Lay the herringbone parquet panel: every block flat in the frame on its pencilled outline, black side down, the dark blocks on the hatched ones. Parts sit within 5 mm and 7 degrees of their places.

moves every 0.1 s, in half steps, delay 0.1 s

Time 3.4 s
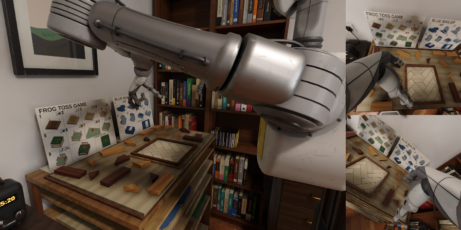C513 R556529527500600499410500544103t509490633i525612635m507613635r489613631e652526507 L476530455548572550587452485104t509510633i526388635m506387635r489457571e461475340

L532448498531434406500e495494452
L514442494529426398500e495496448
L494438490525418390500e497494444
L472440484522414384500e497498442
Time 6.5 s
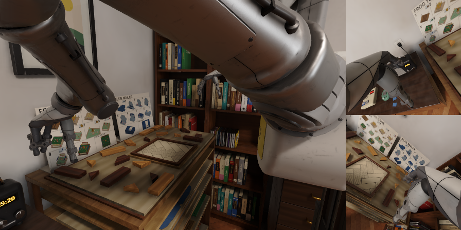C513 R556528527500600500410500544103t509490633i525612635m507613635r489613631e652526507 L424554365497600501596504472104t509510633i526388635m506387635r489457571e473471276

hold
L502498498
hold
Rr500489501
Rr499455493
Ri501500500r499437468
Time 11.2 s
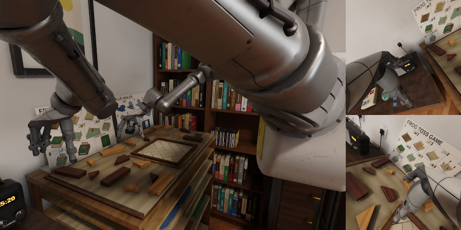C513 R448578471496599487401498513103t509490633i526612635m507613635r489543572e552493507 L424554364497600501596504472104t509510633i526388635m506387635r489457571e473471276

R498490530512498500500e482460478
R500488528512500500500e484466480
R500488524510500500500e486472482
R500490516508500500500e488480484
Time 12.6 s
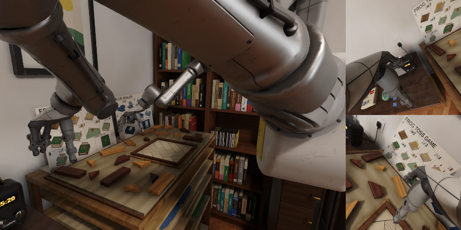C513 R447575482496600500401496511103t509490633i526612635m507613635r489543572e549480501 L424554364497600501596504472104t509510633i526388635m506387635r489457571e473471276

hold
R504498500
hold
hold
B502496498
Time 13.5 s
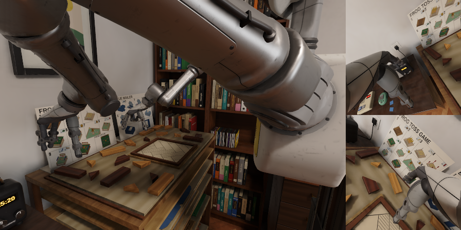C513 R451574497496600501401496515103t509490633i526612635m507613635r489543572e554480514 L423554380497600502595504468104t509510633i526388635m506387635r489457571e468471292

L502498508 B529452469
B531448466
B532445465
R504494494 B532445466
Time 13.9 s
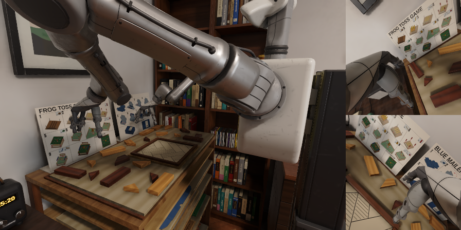C513 R462575532496600501403496523103t509490633i526612635m507613635r489543572e563480535 L424555419497600501592503460104t509510633i526388635m506387635r489457571e462471320

B531449467
B528455470
B523461475
B518470481
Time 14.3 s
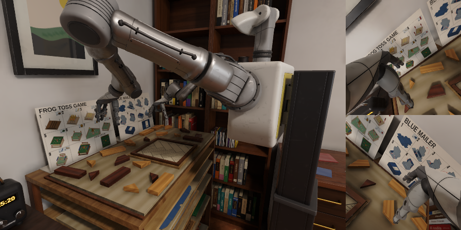C513 R478575573496600501406496533103t509490633i526612635m507613635r489543572e582480568 L429555464497600501587503451104t509510633i526388635m506387635r489457571e457471365

B512481488
B505492494
hold
hold
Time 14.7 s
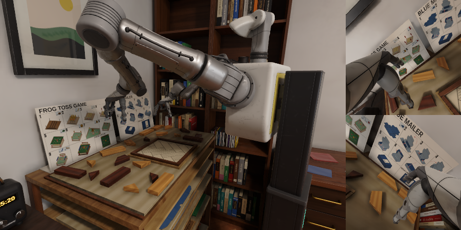C513 R483575581496600501406496535103t509490633i526612635m507613635r489543572e586480574 L431554473497600502586504449104t509510633i526388635m506387635r489457571e456471374

hold
hold
hold
hold
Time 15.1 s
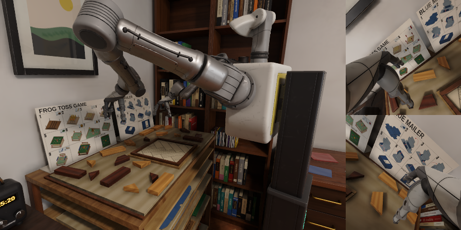C513 R483575581497600501407496535103t509490633i526612635m507613635r489543572e586480574 L431555473497600502586503449104t509510633i526388635m506387635r489457571e456471375

hold
hold
hold
R494510522t500503501i500498501m500499500
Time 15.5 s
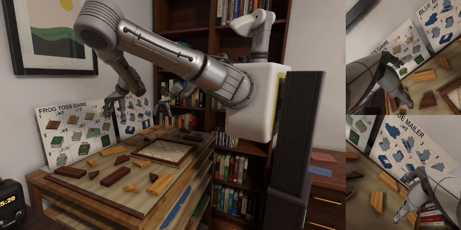C513 R483574580496600501406496535103t509490633i526612635m507613635r489543572e586480574 L431554472497600502586504449104t509510633i526388635m506387635r489457571e456471374

R487524548500502500500t501507501i500495501m500495500
R477536576500504500500t502510501i500491501m500492500
R471546596500504500500t502510500i500492499m500490500e448546489
R467548604500506500500t501509499i500497498m500489500e440568489
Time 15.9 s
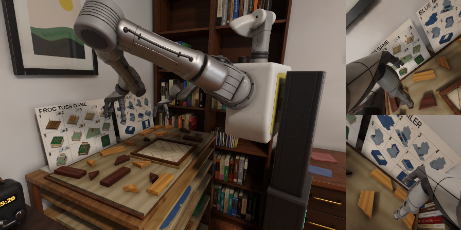C513 R478582596497600501407497537086t510500634i526601638m506605635r489543572e578486573 L431554473497600502586504449104t509510633i526388635m506387635r489457571e456471375

R467548602502506502500t501509500m500489500e444586489
R475538582t502509500i500497499m500489500e456586491
R485528560t502510500i500493500m500489500e472580492
R494514532502502500500t501503500i500490500m500495500e480552492
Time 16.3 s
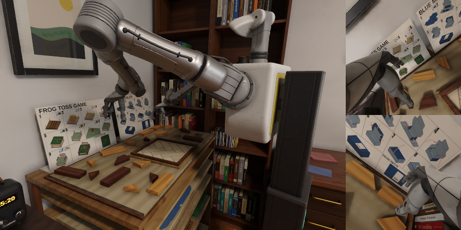C513 R471591614497600500408497539066t512512634i525597635m506591635r489543572e570502571 L431554473497600502586504449104t509510633i526388635m506387635r489457571e456471374

Rt501503500i500490500m500495500
Rt500503500i500499500m500498500
Rt501518498i500495500m500491498r500500498
Rt500501500i500497500m500499500r500500499
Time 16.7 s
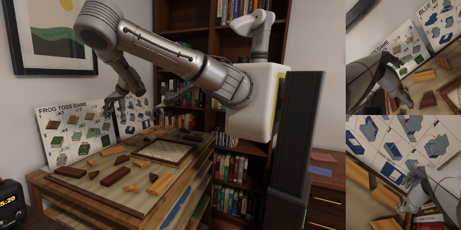C513 R471592615497600501408497540052t513518634i526590636m506585635r489543571e569504571 L431554472497600502586504449104t509510633i526388635m506387635r489457571e456471374

Rt500504500i500496500m500498500
R502506490500502500500t499492501m500503501r500500501
R498520474502506500500
R494530464502506502500e488518494
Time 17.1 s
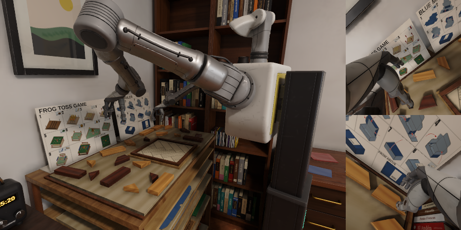C513 R471594613497600501409497542051t513517634i525586636m506585635r489543571e568503570 L431554473497600502586504449104t509510633i526388635m506387635r489457571e456471374

R496534468500504502500e496536500
R502536480500504500500
R502534492
R504530496
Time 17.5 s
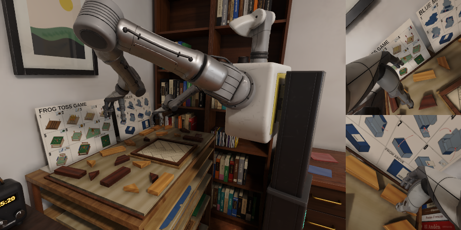C513 R469602609497600502410497544053t513516634i525586636m506585635r489543571e567509570 L431554472497600502586504449104t509510633i526388635m506387635r489457571e456471374

R506524496
R504512498
hold
R504500496
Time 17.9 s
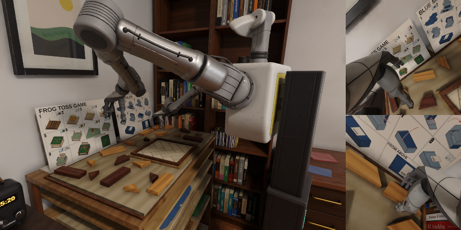C513 R469605609497600502410497544053t513516634i525586636m506585635r489543571e567512570 L431554472497600502586504449104t509510633i526388635m506387635r489457571e456471374

hold
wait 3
R506496496
hold
R506498496
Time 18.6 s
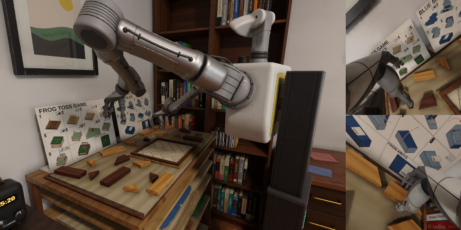C513 R469605609497600502410497544053t513516634i525586636m506585635r489543571e567512570 L431554472497600502586504449104t509510633i526388635m506387635r489457571e456471374

R506498496
hold
Rt501503500i500498500m500498500 Lt501496501i500502501m500502500
Rt501506500i500495500m500495500 Lt501493501i500506501m500505500
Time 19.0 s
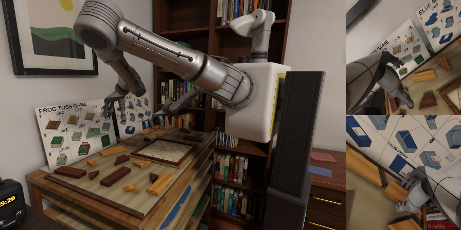C513 R469605609497600502410497544052t513516634i525585636m506585635r489543571e567512570 L431554472497600502586504449104t509509633i526388635m506388635r489457571e456471374

Rt501506500i500495500 Lt502490500i500509500m500508500
Rt501505500i500495500m500495500 Lt502490500i500508499m500510500
Rt501504500i500495500m500495500 Lt502490500i500505498m500511500
Rt500499500i500494500m501500500 Lt502490500i500505499m500511500
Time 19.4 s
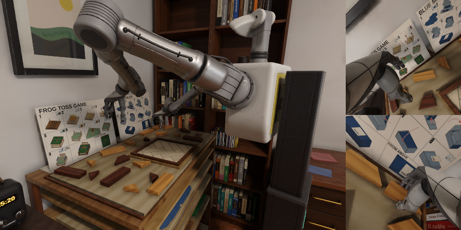C513 R469605609497600502410497544042t514521634i526580636m506579636r489543571e567512570 L431554472497600502586504449081t511497634i526399635m506399635r489457571e456471374

Rt500505499i500498499m500498499 Lt502490500i500507500m500511500
Rt501515497i499495499m500495498r500501498 Lt502489500i500510500m500511500
Rt502524494i499492498m500490497r500500497 Lt502490500i500511500m500511500
Rt502524494i499489498m500490497r500500497 Lt502490500i500511500m500511500
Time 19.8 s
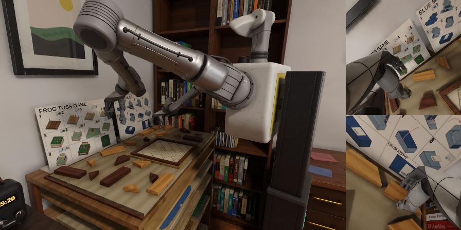C513 R469605609497600502410497544039t514523634i525579635m507579635r489544569e567512570 L431554472497600502586503449056t513483634i526410635m506413635r489457571e456471374

Rt502523495i499488498m500488497r500500497 Lt501492500i500511500m500507500
Rt502522495r500500497 Lt500498500i500510500m500505500
Rt502523495r500500497 Lt500498500i500505500m500504500
Rt502523494r500501497 Lt500501500i500499500m500501500
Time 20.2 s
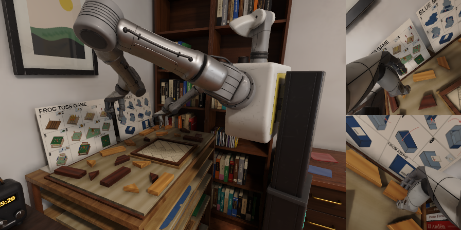C513 R469605609497600502410497544039t514523634i526578636m507578635r489544566e567512570 L431554472497600502586504449039t514477634i526422635m506422635r489457571e456471374

Rt502523494r500501497 Lt500492499i500502500m500504499r500500498
Rt502523494r500501497 Lt500499500i500502500m500501500r500499500
Rt502523494r500501497 Lt500496500m500503500r500499500
Rt502523494 Lt500502500m501499500r500500501
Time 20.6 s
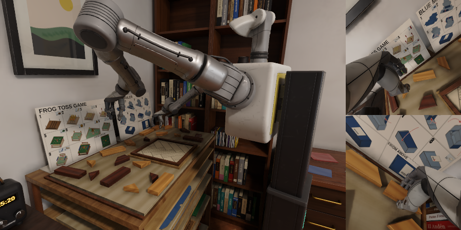C513 R469605609497600502410497544039t514523634i526578636m507578635r489545562e567512570 L431554472497600502586504449034t515474634i526424635m506424635r489456571e456471374

R504496496t502523494r500501498 L502500496t500501500
R504486496t502523494r500501499 L496516474500496500500
R504472496t502523494 L487536446500490500500
R506460496t502523494 L477558412500484500500
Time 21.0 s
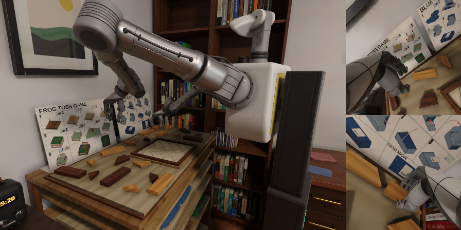C513 R469603609497600502410496544039t514523634i526578636m507578635r489546560e568510570 L429558467497600502588503452035t514475634i526424635m507423635r489456571e456473370

R506454492500496500500t502523494 L470574388500478500500
R512454480500482502500t502523494 L468580380500476500500
R520460464498464500500t502523494 L470580380500478500500
R527476452498450498500t502523494e532492516 L475572394500480500500
